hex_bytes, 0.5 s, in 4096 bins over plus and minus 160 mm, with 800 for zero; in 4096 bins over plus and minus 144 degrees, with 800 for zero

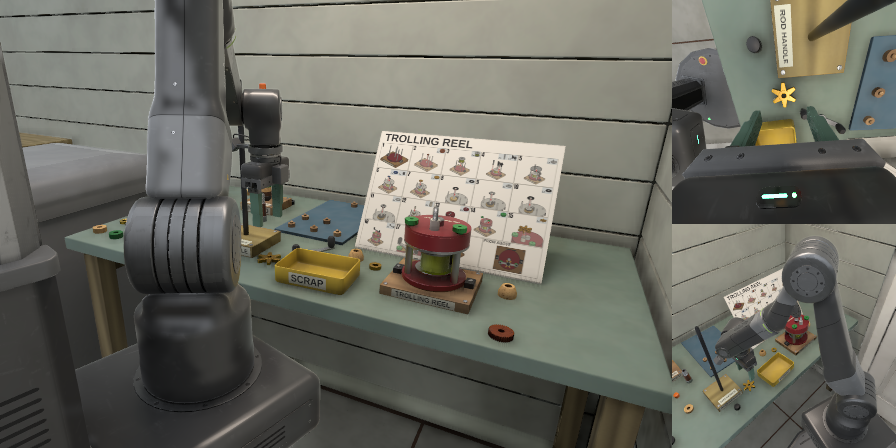R -140 313 937, 0 100 0, 43 0 90, 65. Base. Camera 417, 1 33 94, 100 -2 0

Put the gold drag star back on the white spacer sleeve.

8007FBA68800800800695800800800
